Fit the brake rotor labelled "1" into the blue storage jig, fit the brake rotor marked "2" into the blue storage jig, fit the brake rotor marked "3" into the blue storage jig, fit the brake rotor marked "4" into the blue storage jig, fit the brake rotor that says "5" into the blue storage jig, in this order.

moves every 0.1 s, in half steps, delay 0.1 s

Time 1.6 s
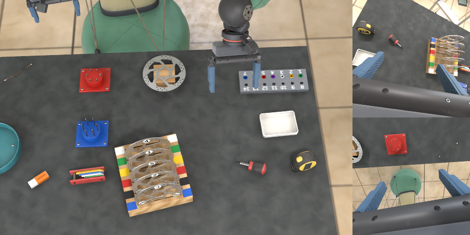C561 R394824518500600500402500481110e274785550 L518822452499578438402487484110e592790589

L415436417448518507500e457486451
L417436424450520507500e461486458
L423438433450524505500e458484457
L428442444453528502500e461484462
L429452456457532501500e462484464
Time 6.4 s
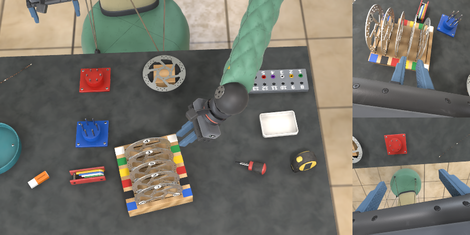C561 R394824517500600500402500481110e274785550 L484855430438576483475502597022e554774558

L503504497
hold
hold
hold
L494506501
L484516500
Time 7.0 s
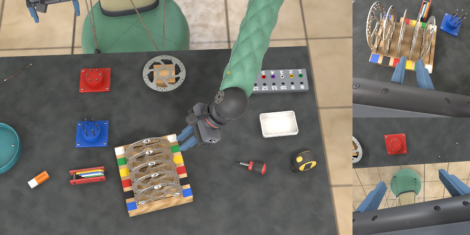C561 R394824518500600500402500481110e274785550 L484857429438576483475502597022e553776556

L472530497
L465538492
L465540492
L472532495
L481522499
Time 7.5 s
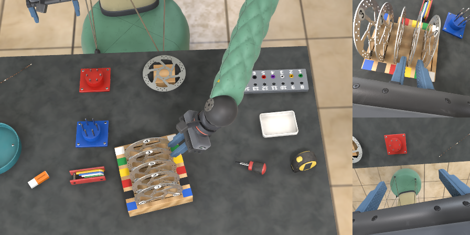C561 R394824517500600500402500481110e274785550 L477865427438577483475502597022e548781553

L490514501
L496504501
hold
hold
L502496501500500500478
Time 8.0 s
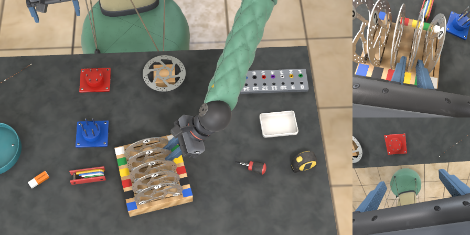C561 R394824518500600500402500481110e274785550 L474869426438576483475502597022e546783551

hold
L501496504
L501496504
hold
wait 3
L500482502
